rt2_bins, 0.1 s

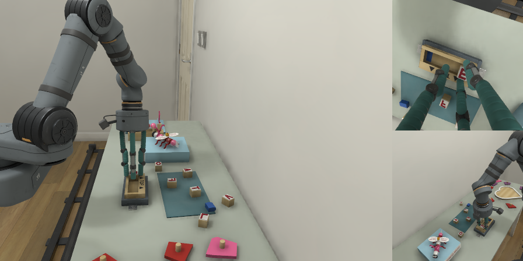R 390 126 54, 1 -21 -98, -87 48 -11, 36. Camera 419 -780 508, 17 93 -32, 99 -16 5

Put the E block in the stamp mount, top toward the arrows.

0 128 128 128 128 128 128 162
